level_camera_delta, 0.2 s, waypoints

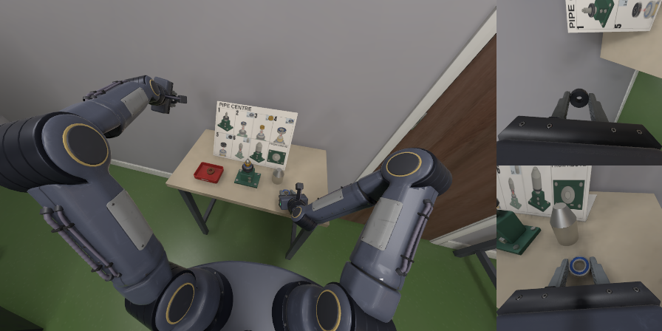R 182 674 426, -6 57 82, 100 0 7, 40. L -310 327 654, -5 53 84, -26 81 -53, 34. Base. Head 7 48. Camera 691, 0 75 66, 100 0 0

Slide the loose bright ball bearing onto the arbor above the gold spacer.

R500495500500500500490 L500500500500500500488 B500500500
